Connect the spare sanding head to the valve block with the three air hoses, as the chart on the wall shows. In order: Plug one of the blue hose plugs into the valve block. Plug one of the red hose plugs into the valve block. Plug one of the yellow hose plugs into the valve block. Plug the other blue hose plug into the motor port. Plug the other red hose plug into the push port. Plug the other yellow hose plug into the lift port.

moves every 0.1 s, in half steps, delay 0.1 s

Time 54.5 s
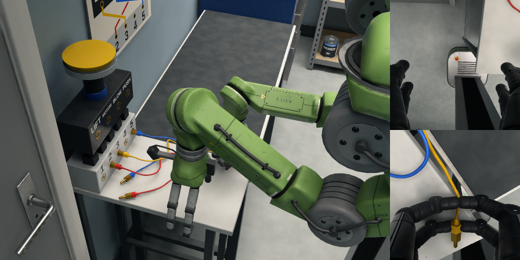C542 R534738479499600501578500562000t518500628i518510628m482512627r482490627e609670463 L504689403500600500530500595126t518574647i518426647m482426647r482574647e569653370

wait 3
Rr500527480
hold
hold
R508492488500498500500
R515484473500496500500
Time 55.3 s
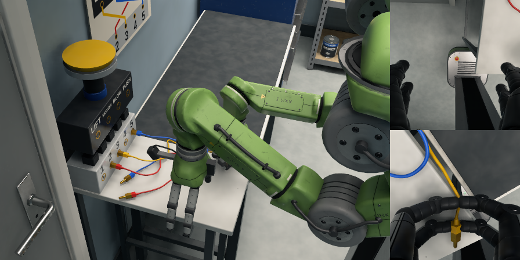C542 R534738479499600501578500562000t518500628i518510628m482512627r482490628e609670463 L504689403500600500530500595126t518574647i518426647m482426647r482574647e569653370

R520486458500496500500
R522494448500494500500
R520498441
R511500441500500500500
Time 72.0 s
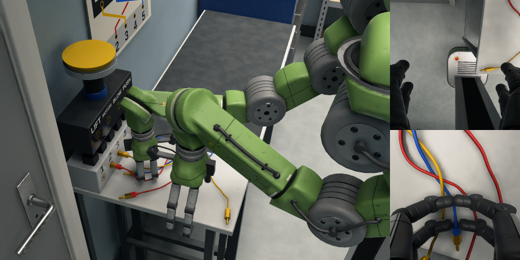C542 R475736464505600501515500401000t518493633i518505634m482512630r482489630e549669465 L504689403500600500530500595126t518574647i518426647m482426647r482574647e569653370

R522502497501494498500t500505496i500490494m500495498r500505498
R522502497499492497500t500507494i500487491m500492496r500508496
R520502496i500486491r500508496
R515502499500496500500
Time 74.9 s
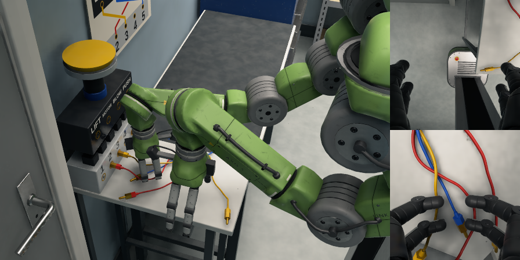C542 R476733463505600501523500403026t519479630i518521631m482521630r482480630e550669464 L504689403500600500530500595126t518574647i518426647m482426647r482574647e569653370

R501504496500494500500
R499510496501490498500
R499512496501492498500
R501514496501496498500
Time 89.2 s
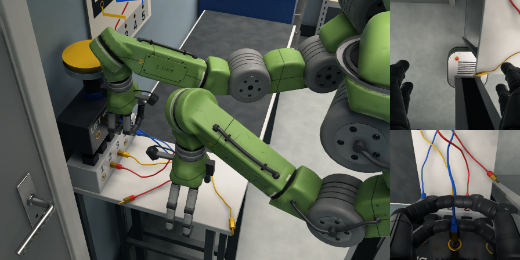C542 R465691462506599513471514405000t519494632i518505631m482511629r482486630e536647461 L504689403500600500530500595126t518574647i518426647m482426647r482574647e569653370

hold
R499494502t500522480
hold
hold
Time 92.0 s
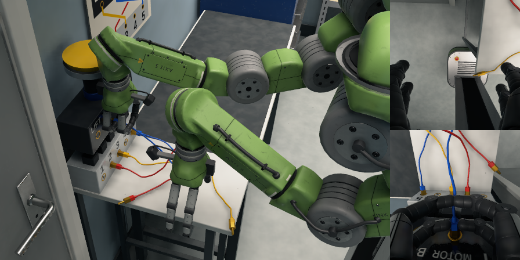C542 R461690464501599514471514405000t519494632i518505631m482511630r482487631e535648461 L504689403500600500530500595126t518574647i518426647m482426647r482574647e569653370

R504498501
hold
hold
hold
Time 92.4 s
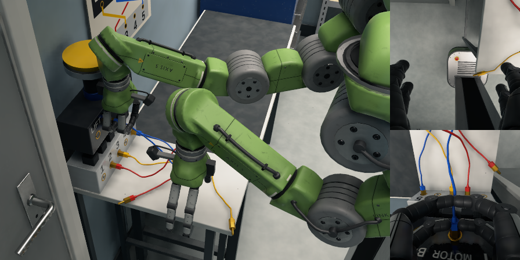C542 R461691464501599514471514405000t519494632i518505631m482511630r482487631e535648461 L504689403500600500530500595126t518574647i518426647m482426647r482574647e569653370

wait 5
Rt500522481i500470473m500471477r500529477
Rt500511489i500483485m500481487r500520487
Rt500496496i500503496m500498497r500504497
Rt500488499i500513499m500507500r500495500
Rt500487499i500515500m500508500r500494500
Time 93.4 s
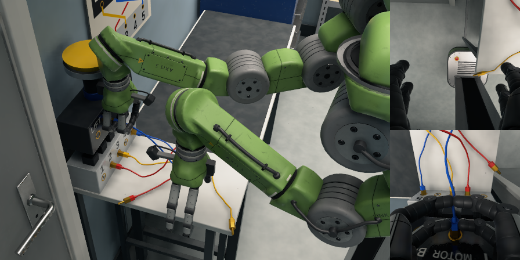C542 R461690464501599514471514405000t519492630i518506629m482512630r482487630e535648461 L504689403500600500530500595126t518574647i518426647m482426647r482574647e569653370

Rt500490501m500508501r500493501
R502500501t500497500i500506501m500504501r500496501
Ri500501500m500501500r500499500
Rm500499500
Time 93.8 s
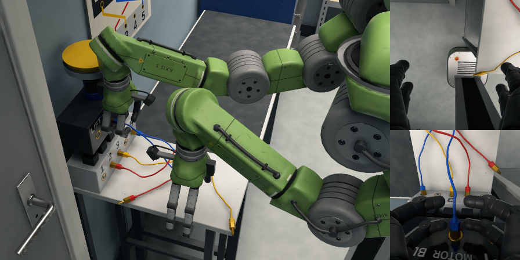C542 R461691464501599514471514405022t519481631i518519630m482519631r482481631e535648461 L504689403500600500530500595126t518574647i518426647m482426647r482574647e569653370

hold
R509490499
R527468494
R549462498497498503500
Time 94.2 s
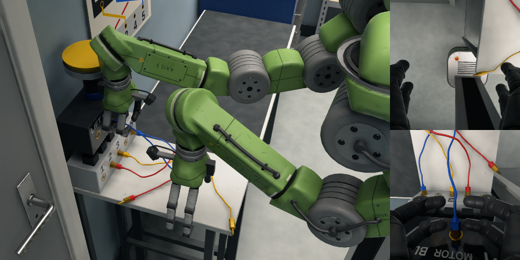C542 R462690464501599514470514405022t519481631i518519630m482519631r482481631e536648461 L504689403500600500530500595126t518574647i518426647m482426647r482574647e569653370

R577482517492494506500
R595512538488490504500
R603532545486488504500
R600544542487488502500
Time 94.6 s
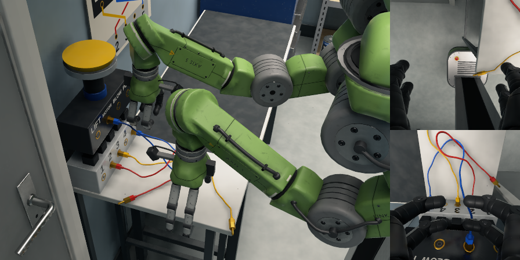C542 R478687468496600508475507403022t519481631i518519630m482518631r482481631e550653464 L504689403500600500530500595126t518574647i518426647m482426647r482574647e569653370

R594556535490488499500
R592564527493486496500
R590568520497484495500
R587572517498486493500
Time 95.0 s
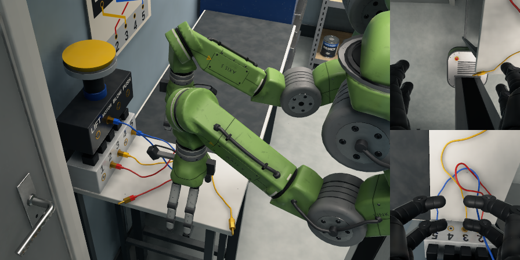C542 R498699475495600501485500401022t519481631i518519630m482518631r482481631e570664468 L504689403500600500530500595126t518574647i518426647m482426647r482574647e569653370

R582578515499486491500
R570586513500488494500
R546598509501492496500
R523600506501496498500
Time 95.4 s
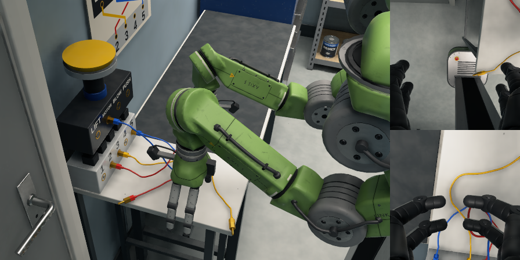C542 R513716478499600500494500400022t519481631i518519630m482518631r482481631e586673467 L504689403500600500530500595126t518574647i518426647m482426647r482574647e569653370

R508588503
R501570504500500500500
R503548511500502500500
R507530523500504500500
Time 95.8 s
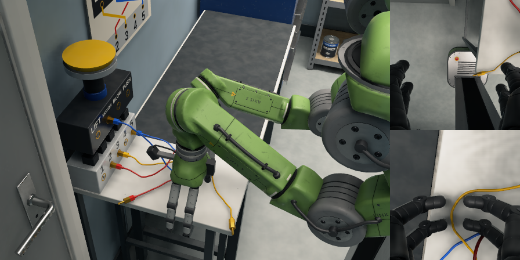C542 R515734479500600500495500400022t519481631i518519630m482518631r482481631e590679467 L504689403500600500530500595126t518574647i518426647m482426647r482574647e569653370

R510512539501508503500
R512502546501512503500
R514500553500512500500i500500501
R511492548500510500500
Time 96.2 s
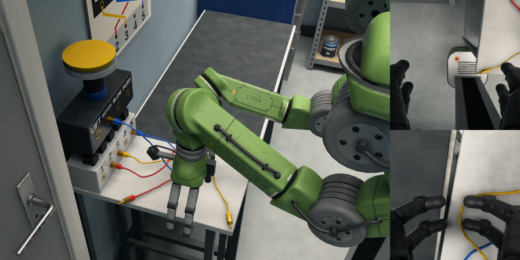C542 R517737487500600500489499401021t519481631i518519630m482518631r482481631e591680467 L504689403500600500530500595126t518574647i518426647m482426647r482574647e569653370

R509472530
R508452509
R506446496503498499500
R504456489
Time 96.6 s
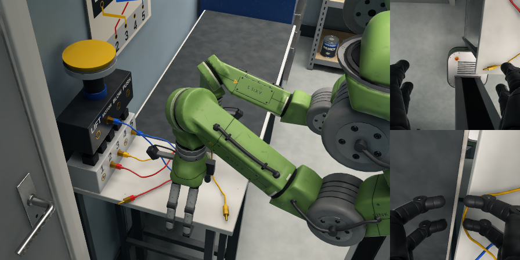C542 R518730492499600499486499401022t519481631i518519631m482518631r482481631e591679468 L504689404500600500530500595126t518574647i518426647m482426647r482574647e569653370

R501474492500498500500
hold
hold
R495478484500498500500
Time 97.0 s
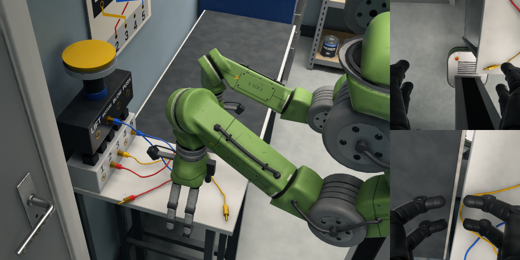C542 R518725491500600500487500401022t519481631i518519631m482518631r482481631e590677468 L504689403500600500530500595126t518574647i518426647m482426647r482574647e569653370

R487454464500496500500
R477442442500492500500
R468442426500490500500
R459458415500486500500
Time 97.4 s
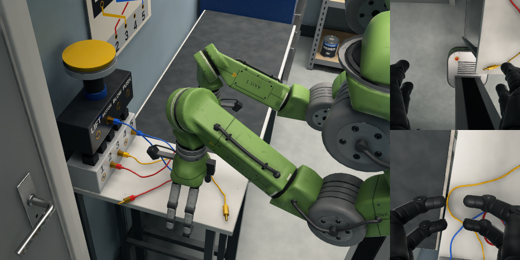C542 R515716482500600500491500400022t519481631i518519631m482518631r482481631e588675467 L504689403500600500530500595126t518574647i518426647m482426647r482574647e569653370

R453476408498484499500
R451490406498482499500
R449496405498480499500
R447500406500480500500
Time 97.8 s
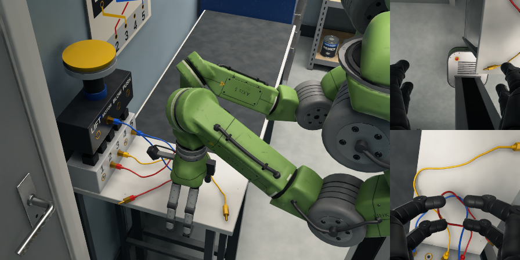C542 R505712463500600501503501400022t519481631i518519631m482518631r482481631e579672465 L504689403500600500530500595126t518574647i518426647m482426647r482574647e569653370

R443504411499480502500
R433514423497480501500
R421526440497478501500
R413538463497478501500
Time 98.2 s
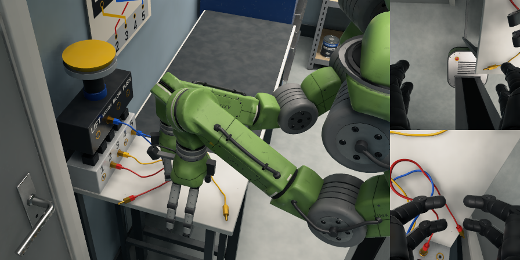C542 R491714445501600501518501402022t519481631i518519631m482518631r482481631e566670460 L504689403500600500530500595126t518574647i518426647m482426647r482574647e569653370

R413544483497480501500
R427538497497486501500
R449528502499490504500
R473514504
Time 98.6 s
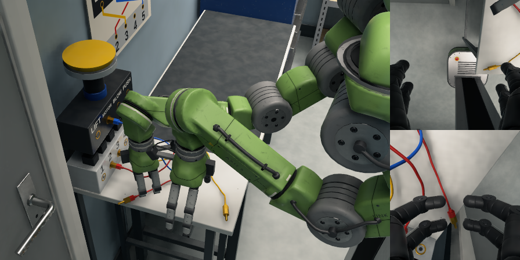C542 R476722441503600501530500404022t519481631i518519631m482518631r482481631e550666456 L504689403500600500530500595126t518574647i518426647m482426647r482574647e569653370

hold
hold
hold
hold
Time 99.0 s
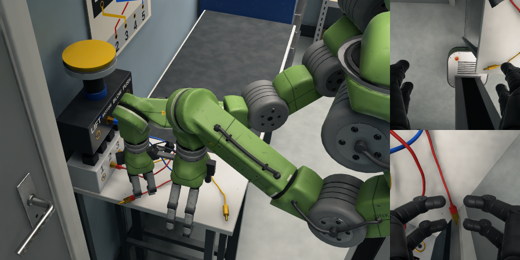C542 R472724441501600500532500405022t519481631i518519631m482518631r482481631e547666456 L504689403500600500530500595126t518574647i518426647m482426647r482574647e569653370

hold
R502500501
R502502501
hold
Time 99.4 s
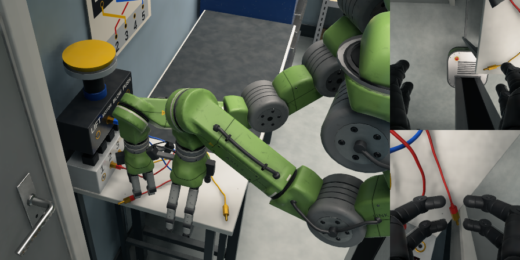C542 R472724441501600500532500405022t519481631i518519631m482518631r482481631e547666456 L504689403500600500530500595126t518574647i518426647m482426647r482574647e569653370

hold
hold
R495522509500480500500
R487546513500462500500
R490550511500468500500
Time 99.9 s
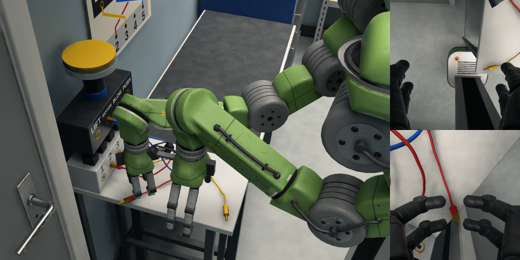C542 R472724441501600500533500406022t519481631i518519631m482518631r482481631e547666456 L504689403500600500530500595126t518574647i518426647m482426647r482574647e569653370

R493540508499482502500
R496530507
R497520509
R500514506
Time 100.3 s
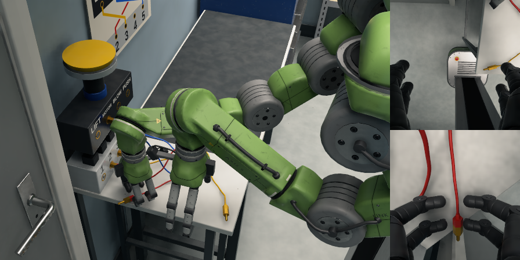C542 R470735444501600501551500414022t519481631i518519631m482518631r482481631e545666457 L504689403500600500530500595126t518574647i518426647m482426647r482574647e569653370

R504516501
hold
hold
Rr500500501
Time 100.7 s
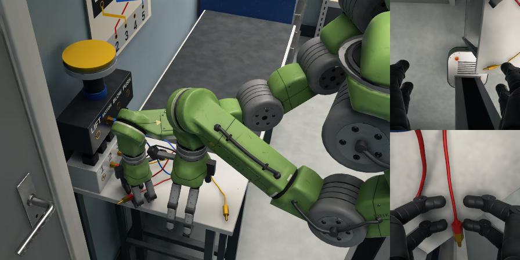C542 R469737444500600501551500414021t519481630i518518630m482518630r482481630e545666457 L504689403500600500530500595126t518574647i518426647m482426647r482574647e569653370

Rm500501501
hold
Rt499500501
hold
R503500499
R501496498t500500501i500501501
R499500497m500502501
R499508497m500501501
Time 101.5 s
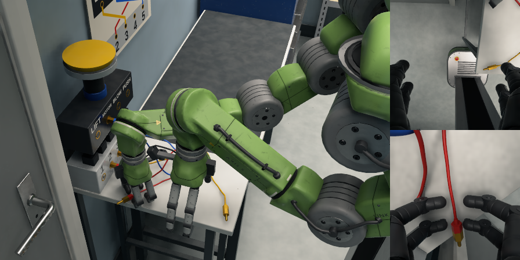C542 R469737444500600501551500414021t518482631i518519631m482518631r482481631e544666457 L504689403500600500530500595126t518574647i518426647m482426647r482574647e569653370

Rr500500501
hold
hold
Rt500502500i500497500m500498500r500503500
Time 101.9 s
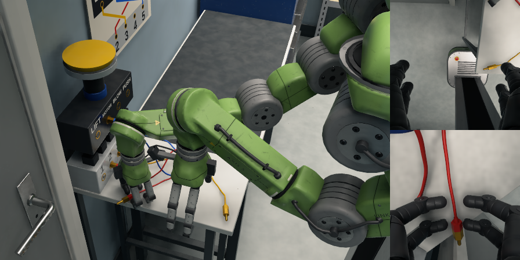C542 R468737444500600500551500414020t518482631i518518630m482518630r482482631e544665457 L504689403500600500530500595126t518574647i518426647m482426647r482574647e569653370

Rt500504500i500495500m500495500r500505500
hold
Rt500503500i500495500m500495500r500505500
Rt500503501i500496501m500501501r500500501
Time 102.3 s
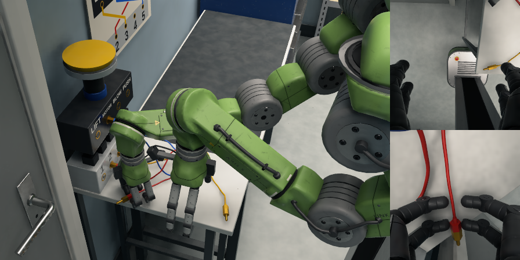C542 R468737444500600500551500414013t518486630i518515630m482515630r482485630e544665457 L504689403500600500530500595126t518574647i518426647m482426647r482574647e569653370

Ri500496500
Rt500503500i500496500r500499500
Rt500503500i500495500m500501500
Rt500503500
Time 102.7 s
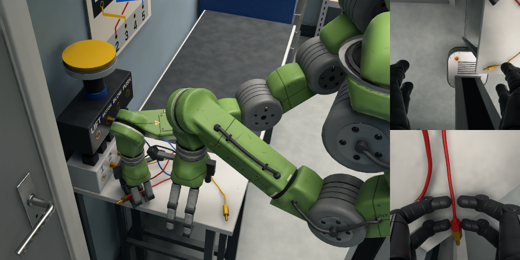C542 R468737444500600500551500414006t518489630i518510630m482515630r482486630e544665457 L504689403500600500530500595126t518574647i518426647m482426647r482574647e569653370

Rt500503501i500496501
Rt500503501i500496501
Rt500503500i500495500
Rt500504500i500495500
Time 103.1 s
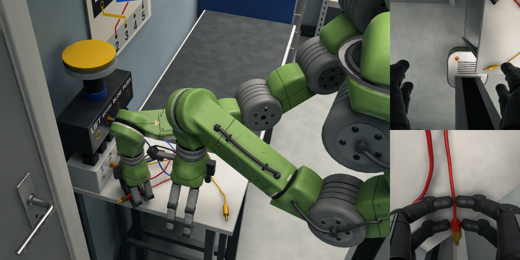C542 R468737444500600500551500414000t518491631i518507631m482516630r482485630e544665456 L504689403500600500530500595126t518574647i518426647m482426647r482574647e569653370

Rt500503497i500493496m500494497r500506497
Rt500511491i500482486m500482489r500518489
Rt500518485i500472476m500472480r500528480
Rt500520484i500471474m500472478r500529478
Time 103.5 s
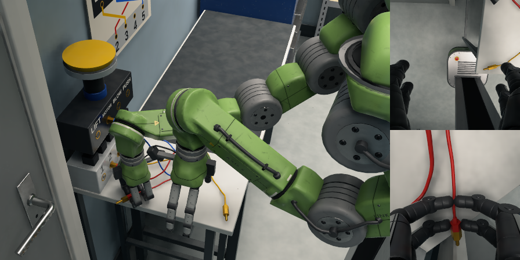C542 R468737444500600501551500414000t518492630i518506630m482514629r482487629e543665456 L504689403500600500530500595126t518574647i518426647m482426647r482574647e569653370

Ri500471475m500473480
Rt501517488i500474479m500475485r500525484
Rt501517487i500473478m500475483r500525483
Rt501518487m500474483
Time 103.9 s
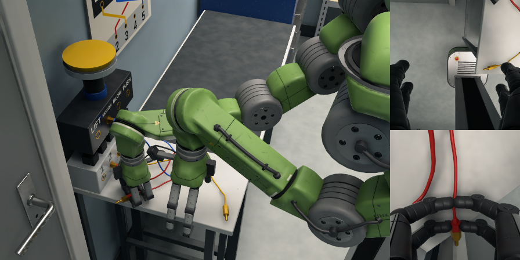C542 R468737444500600500551500414000t518493629i518506629m482513627r482488627e544666457 L504689403500600500530500595126t518574647i518426647m482426647r482574647e569653370

Rt500519485i500472476m500473482r500527481
Ri500474477m500473481
Rr500528480
hold
R506488500
R509462499501504498500m500472481
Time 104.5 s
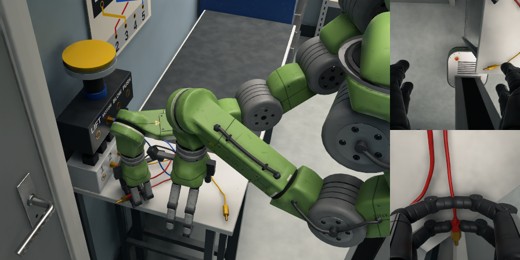C542 R468737444500600500551500414000t518494628i518504628m482513628r482488628e544666457 L504689403500600500530500595126t518574647i518426647m482426647r482574647e569653370

R521430494501516496500t500518486
R544412487502530494500i500473476m500472479
R558406485502542494500m500472479
R561406489502548494500r500528478
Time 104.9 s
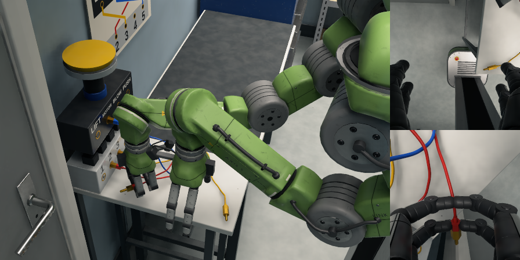C542 R474723442502600501538500407000t519495628i518504629m482512629r482488629e548666456 L504689403500600500530500595126t518574647i518426647m482426647r482574647e569653370

R552412503502548494500
R539418522501546498500
R527424539499544502500i500472476
R519432551499540504500
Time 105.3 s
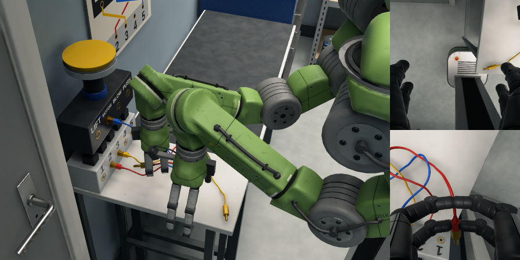C542 R484707443503600501509500400000t519495629i518504629m482512629r482488629e555665457 L504689403500600500530500595126t518574647i518426647m482426647r482574647e569653370

R513440561501534504500
R511448567503530505500
R510458571503524505500
R507470574501518503500
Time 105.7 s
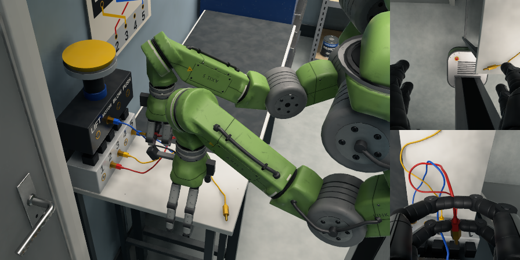C542 R486693457498600500481500402000t519494629i518504629m482512629r482488629e559660462 L504689403500600500530500595126t518574647i518426647m482426647r482574647e569653370

R505480580502514501500
R503488579500510500500
R501496578500506500500
R497498577
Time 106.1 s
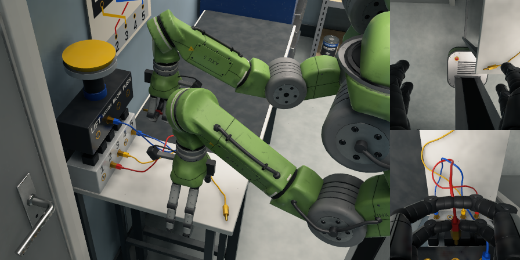C542 R487689474497600500472499404000t519494629i518504629m482512629r482488629e560657468 L504689403500600500530500595126t518574647i518426647m482426647r482574647e569653370

R487500570502502501500
R475502557502502501500
R466504544
R464506532
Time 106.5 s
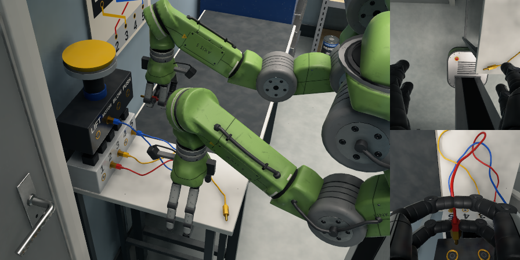C542 R483690487497600501470500405000t519494629i518504629m482512629r482488629e556656473 L504689403500600500530500595126t518574647i518426647m482426647r482574647e569653370

R475504519
hold
R500498500
hold
